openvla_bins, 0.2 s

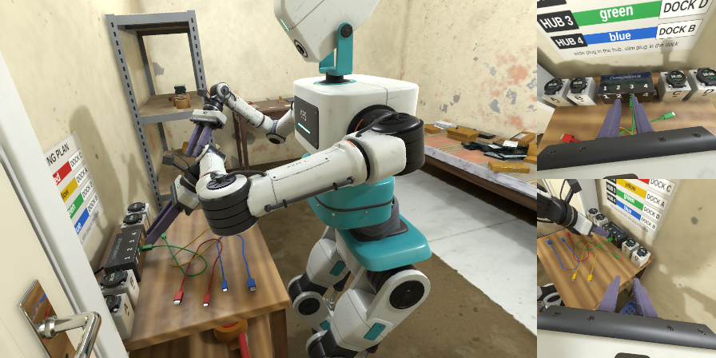R -266 -88 1010, -34 91 -24, -83 -17 52, 29. L -310 149 768, -62 78 8, -35 -37 86, 25. Base. Camera 511, -7 -91 -41

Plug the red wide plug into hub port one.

128 128 128 128 128 128 58 137 131 117 126 103 115 59 128 128 128
